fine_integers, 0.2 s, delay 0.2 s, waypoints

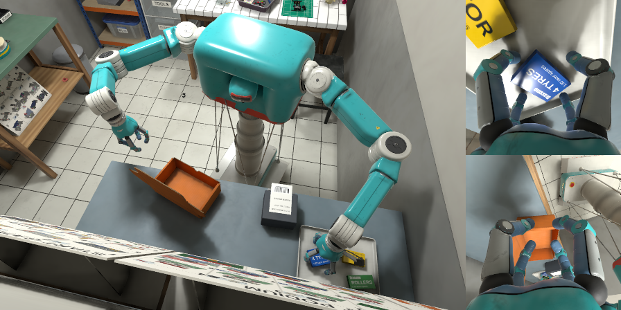R 491 -228 955, -8 21 -97, -64 74 21, 39, tips 0 -26 124, 27 0 123, 0 26 124, -27 0 124. L 507 513 801, 12 -2 -99, 78 62 9, 87, tips 0 50 123, 50 0 123, 0 -50 123, -50 0 124. Base. Camera 821 360 1747, -47 -27 -84, -48 88 -2
49095,-22818,95521,10863,-29255,-3548,3895,0,-2618,12353,2673,0,12334,0,2617,12371,-2703,0,12368,50714,51327,80080,13122,27237,591,8718,0,5009,12342,4994,0,12299,0,-5049,12312,-4988,0,12360,0,0,0

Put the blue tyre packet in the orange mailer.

49060,-22768,95503,10860,-29251,-3546,3865,0,-2623,12351,2711,0,12330,0,2626,12366,-2712,0,12363,50738,51304,79880,13088,27224,614,7802,0,4609,12342,4496,0,12297,0,-4538,12308,-4588,0,12360,-25,-1,3
